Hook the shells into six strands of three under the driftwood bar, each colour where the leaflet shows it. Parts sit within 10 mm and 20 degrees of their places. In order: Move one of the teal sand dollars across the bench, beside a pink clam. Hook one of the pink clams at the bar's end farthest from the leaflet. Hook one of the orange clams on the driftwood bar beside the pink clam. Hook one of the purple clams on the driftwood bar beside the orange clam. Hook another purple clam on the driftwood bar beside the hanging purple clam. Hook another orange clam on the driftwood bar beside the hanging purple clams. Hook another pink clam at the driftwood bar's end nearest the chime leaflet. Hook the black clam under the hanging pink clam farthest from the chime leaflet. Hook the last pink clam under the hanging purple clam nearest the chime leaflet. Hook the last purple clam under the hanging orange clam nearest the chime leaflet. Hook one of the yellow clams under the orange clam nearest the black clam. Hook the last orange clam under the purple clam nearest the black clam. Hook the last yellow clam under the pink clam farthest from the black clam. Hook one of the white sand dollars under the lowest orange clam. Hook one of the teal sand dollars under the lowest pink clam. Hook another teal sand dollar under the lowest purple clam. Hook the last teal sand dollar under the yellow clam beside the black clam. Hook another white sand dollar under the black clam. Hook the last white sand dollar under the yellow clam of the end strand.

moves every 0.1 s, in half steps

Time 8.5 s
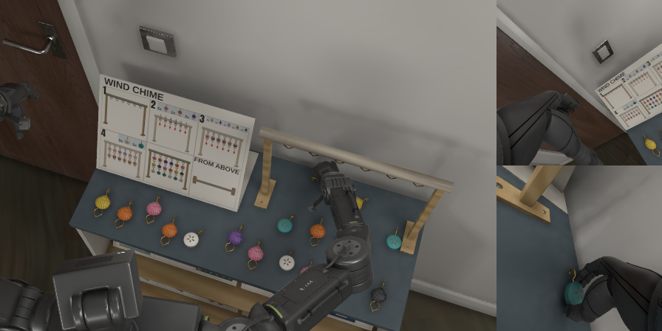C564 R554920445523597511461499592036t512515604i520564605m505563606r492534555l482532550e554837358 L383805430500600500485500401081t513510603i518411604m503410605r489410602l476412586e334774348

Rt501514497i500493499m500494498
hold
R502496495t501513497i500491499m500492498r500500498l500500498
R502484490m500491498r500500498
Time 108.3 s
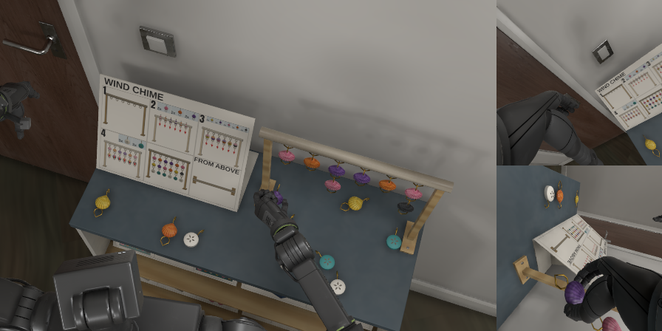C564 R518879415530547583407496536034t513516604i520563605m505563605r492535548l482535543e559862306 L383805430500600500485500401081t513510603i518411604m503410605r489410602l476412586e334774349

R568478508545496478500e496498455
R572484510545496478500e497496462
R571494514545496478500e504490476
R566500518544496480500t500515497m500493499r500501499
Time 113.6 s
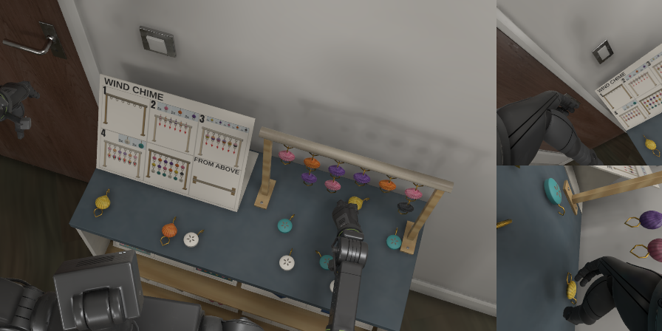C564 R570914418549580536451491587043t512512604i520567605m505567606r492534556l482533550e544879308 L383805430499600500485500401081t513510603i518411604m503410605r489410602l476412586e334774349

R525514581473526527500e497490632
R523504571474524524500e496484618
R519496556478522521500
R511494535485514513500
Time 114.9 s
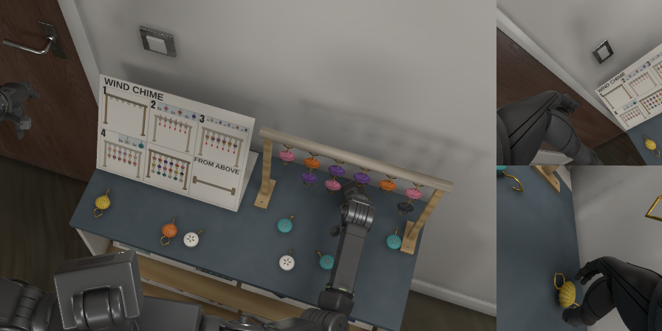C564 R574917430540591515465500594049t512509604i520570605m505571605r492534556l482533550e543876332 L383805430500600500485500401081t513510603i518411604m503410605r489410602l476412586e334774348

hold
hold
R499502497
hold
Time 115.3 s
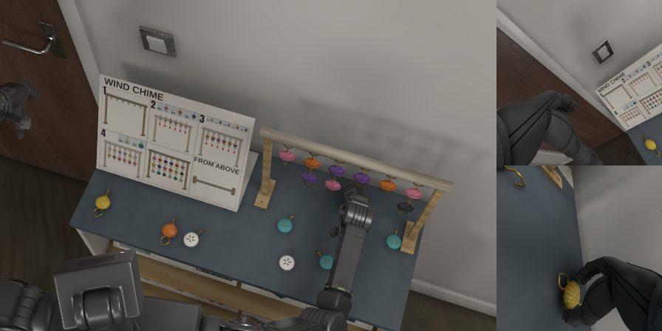C564 R574919430540591515466500594050t512508604i520570605m505571605r492534556l482533550e542877333 L383805430500600500485500401081t513510603i518411604m503410605r489410602l476412586e334774348

hold
hold
R501502498t501506500i500494500m500494500
R501506498500498500500t501512500i500489500m500489500
R499506497t500512500i500488500m500488500
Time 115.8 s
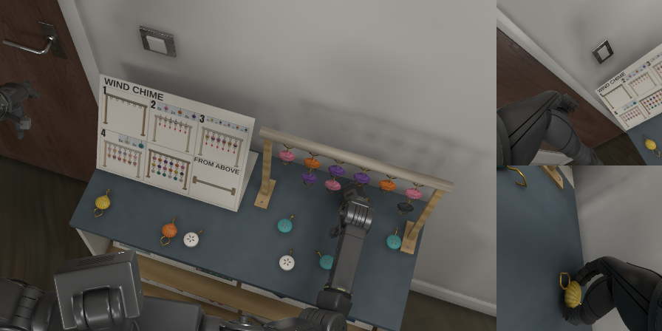C564 R574920430540591515466500594040t513513604i520565605m505566606r492534556l482533550e542877333 L383805430500600500485500401081t513510603i518411604m503410605r489410602l476412586e334774348

R499504497t500502500i500498500m500497500
Rt501505499i499497499m500500499r500500499
Rt502511498i499495499m500498498r500500497l501500498
Rt502515497i499493499m500495498
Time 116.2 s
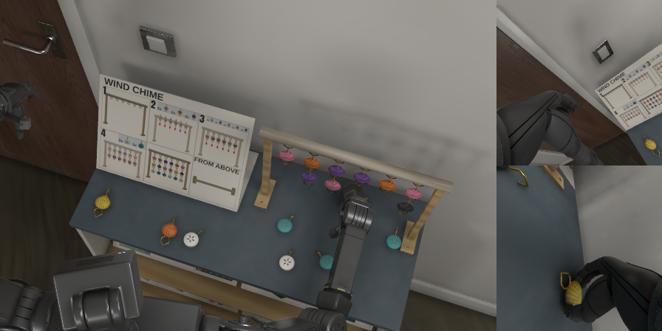C564 R574920430540591515465500594035t512515604i520564605m505563605r492534555l482533549e542877333 L383805430500600500485500401081t513510603i518411604m503410605r489410602l476412586e334774348

R501500498t501513498
R501490498t501515497i500490498m500493498r499500498l501500498
R501476498501500498500r499500498
R502466496508496492500m500494499r500500498l500500498
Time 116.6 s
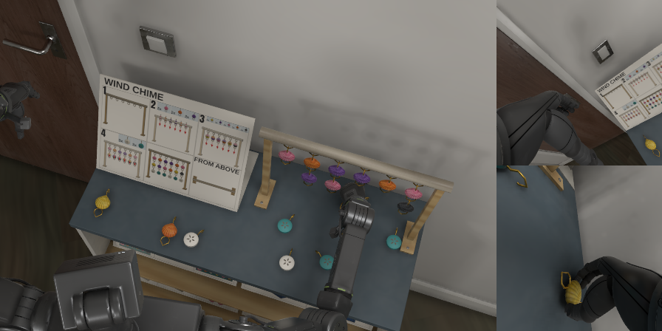C564 R574919430540591515465500594033t512517604i521564605m505561604r492534552l483533547e542877332 L383805431500600500485500401081t513510603i518411604m503410605r489410602l476412586e334774348

R503464493515490487500
R506464485524484480500t502510498i499492499m500498500r500500498l500500498
R512464479528482475500r500500498
R515462472532480472500t502511498i498492499r500500498l500501498
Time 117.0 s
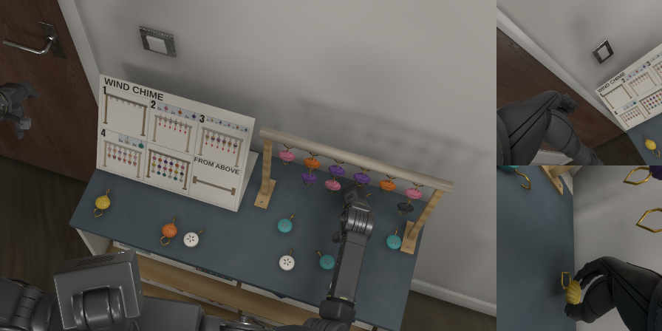C564 R575913429547584528458493591033t513516604i521564605m505561605r492534550l482533545e544877326 L383805430500600500485500401081t513510603i518411604m503410605r489410602l476412586e334774348

R516462468533478471500t501512498i498491499m500497499r500501498
R513464464533478471500t501514497i498490498m500496499
R512464464535478470500t501515497l500501499e529478425
R510464463535480470500r500501499e537466427
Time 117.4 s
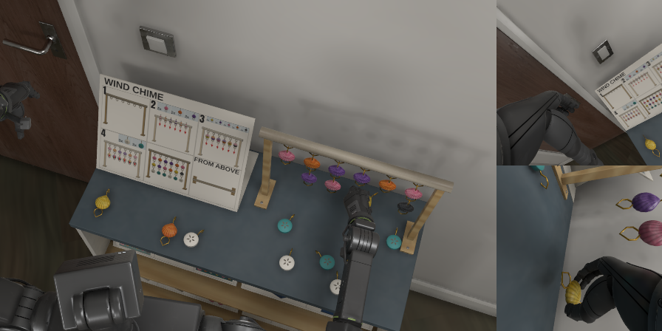C564 R578906424555568548446485583033t512516604i520564605m505560605r492535548l482534543e548876313 L383805430500600500485500401081t513510603i518411604m503410605r489410602l476412586e334774348

R507464464535478470500
R502464466535478470500l500501500
R505466465533480469500e605350470
R510468458531484470500e593350488
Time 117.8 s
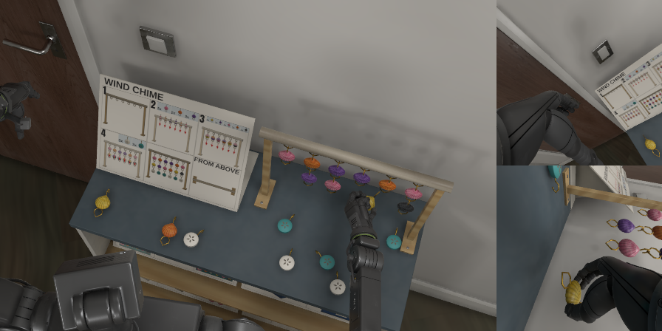C564 R578899420558546567433480571033t512517604i520564605m505560605r492535547l482535543e560862304 L383805430500600500485500401081t513510603i518411604m503410605r489410602l476412586e334774349

R509468456531482470500
R504464456533480471500
R502464461533478469500
R500462465533480469500
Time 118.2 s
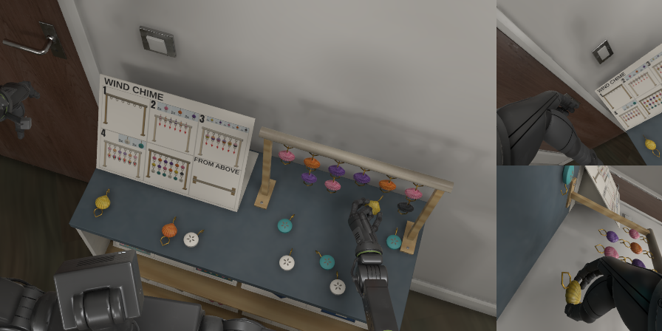C564 R580893414556523579423480560033t512517604i520564605m505560605r492535547l482535543e568846302 L383805430500600500485500401081t513510603i518411604m503410605r489410602l476412586e334774349

R499462467533480469500
R498462469533482469500
R500462471534482467500
R499460473534482467500
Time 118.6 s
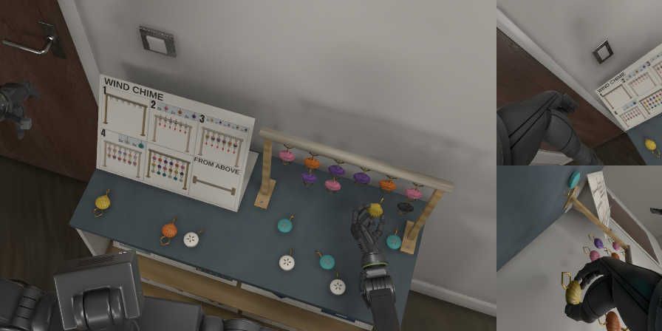C564 R580886409549498587414485548033t512517604i520564605m505560605r492535547l482535543e569843302 L383805430500600500485500401081t513510603i518411604m503410605r489410602l476412586e334774349

R501460474534482467500
R502460481534484467500
R503462488534484467500
R506470501531486470500
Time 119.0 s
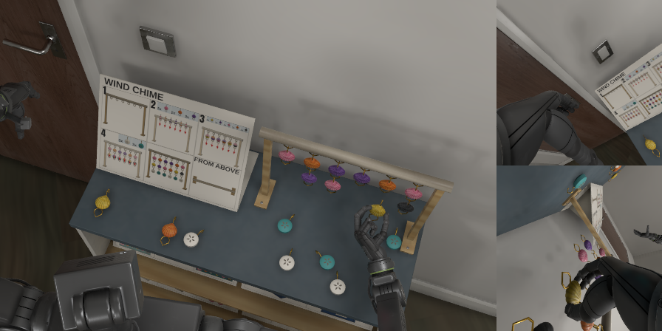C564 R580879406537472588407493537033t512517604i520564605m505560605r492535547l482535543e569844302 L383805430499600500485500401081t513510603i518411604m503410605r489410602l476412586e334774349

R505482509527488475500
R505490509516492483500t503512498m500497500r499501499
R500496504509496491500t502510499i499492499m500499500
hold
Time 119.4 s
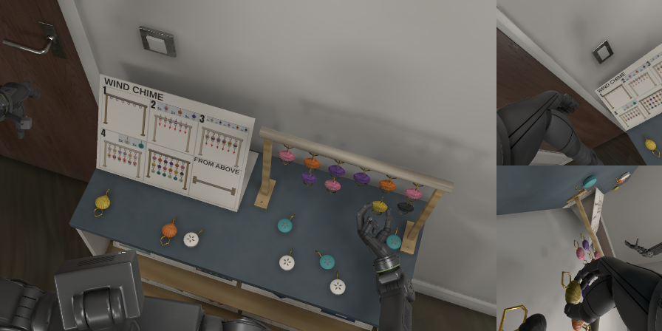C564 R580877407528458586405500531033t513516604i520564605m505560605r491536547l482535543e567849305 L383805430499600500485500401081t513510603i518411604m503410605r489410602l476412586e334774349

hold
Rt501510498
hold
R502498505505500498500
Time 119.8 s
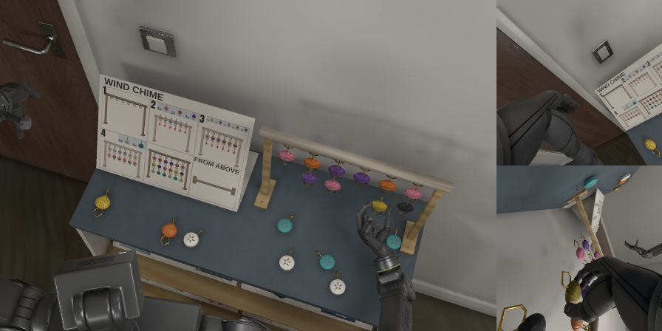C564 R580876407528458586405500531034t513516605i520564605m505561605r491536547l482535543e567849305 L383805430499600500485500401081t513510603i518411604m503410605r489410602l476412586e334774349

R508498517512500497500
R509498524515500496500
R508498526
R506500522
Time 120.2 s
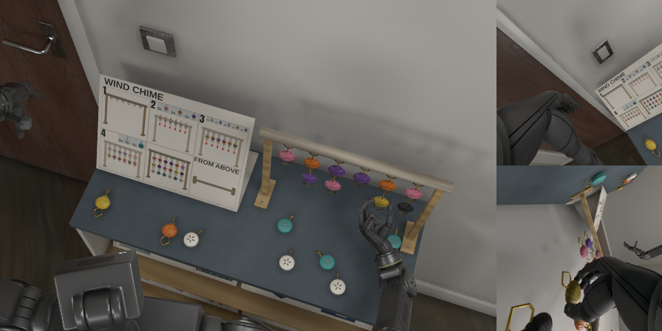C564 R582876410527452583405500531034t513516604i520564605m505561605r491536547l482535543e565854310 L383805430499600500485500401081t513510603i518411604m503410605r489410602l476412586e334774349

R504502517
R503506512
R501510507
R500512504
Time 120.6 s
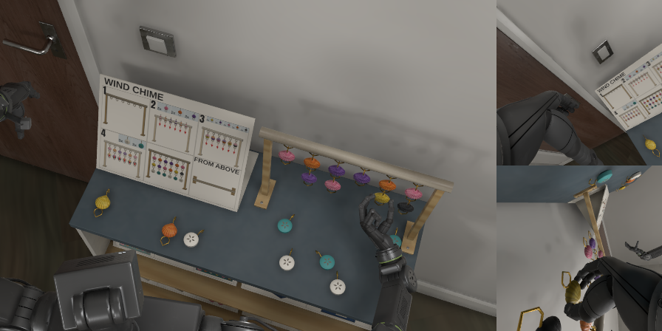C564 R582877413527451583405500531034t513516604i520564605m505561605r491536547l482535543e563856313 L383805430499600500485500401081t513510603i518411604m503410605r489410602l476412586e334774348

R501512498
R502508496
R500504496
hold
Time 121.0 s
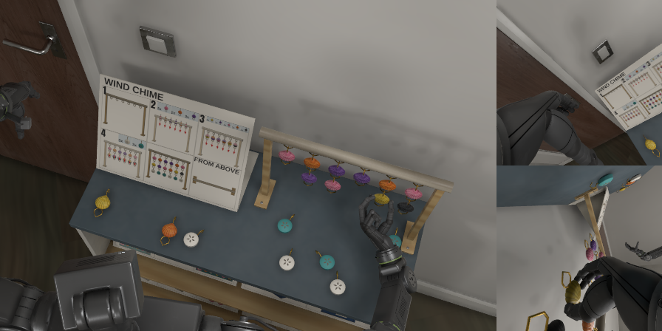C564 R583879413527451583405500531034t513516604i520564605m505561605r491536547l482535543e563858314 L383805430499600500485500401081t513510603i518411604m503410605r489410602l476412586e334774348

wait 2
R499500497t500507499i499493499
Rt500503500i500498500m500499500
Rt500499500i500501500m500501500
R498500499t500499500i500502500m500502500
